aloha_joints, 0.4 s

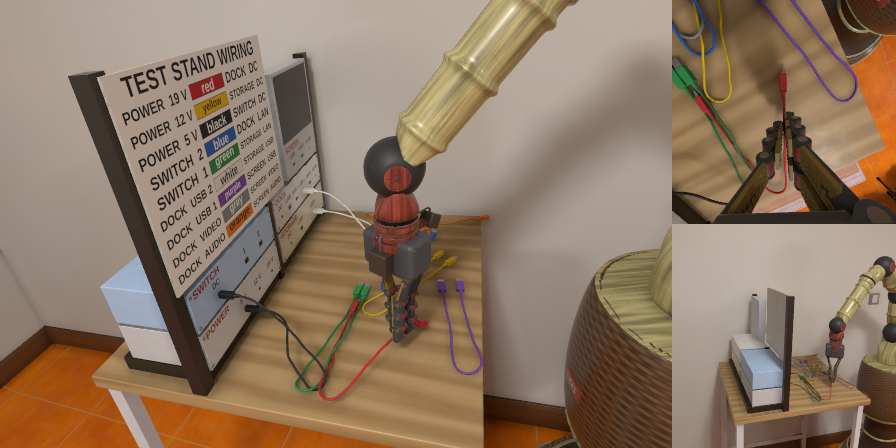R joints -5 3 34 102 0 40 -46, 515 42 59, 1 0 -100, -77 64 -1, 3. Torso joints 115. Base. Camera 515 573 549, 14 -87 -48, -99 -10 -10
[-0.085, 0.051, 0.593, 1.784, 0.003, 0.703, -0.795, 0.02, 0.115, 0.000, 0.000, 0.000]

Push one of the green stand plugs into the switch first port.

[-0.110, 0.079, 0.627, 1.790, 0.007, 0.639, -0.563, 0.00, 0.115, 0.000, 0.000, 0.000]
